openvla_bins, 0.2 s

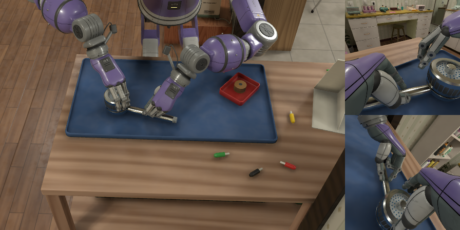R -174 -64 1281, -3 67 75, 60 61 -52, 96, tips 15 -9 124, 21 102 125, 4 102 125, -12 103 121. L -81 -16 1294, -56 44 70, 26 -71 65, 2, tips 16 -34 124, 17 -59 125, 6 -44 67, -10 -41 60. Base. Camera 998, 3 -66 -75

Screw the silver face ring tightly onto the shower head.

128 128 129 128 128 128 242 128 132 128 128 126 128 128 124 128 128 124 127 128 128 128 128 128 128 0 128 128 128 128 128 128 128 128 129 128 128 128 128 128 128
